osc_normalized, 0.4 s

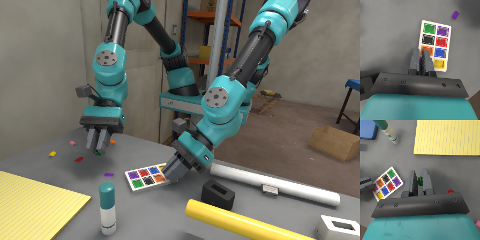R 801 -54 74, 70 30 -64, 37 -93 -4, 14. L 747 123 27, 57 -45 -68, -63 -78 -1, 8. Camera 1133 286 332, -87 -34 -36, -39 92 8

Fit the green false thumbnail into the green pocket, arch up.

[0.000, 0.347, -0.017, -0.024, 0.019, 0.371, 0.72, 0.000, 0.001, 0.000, 0.000, 0.000, 0.000, 0.89]
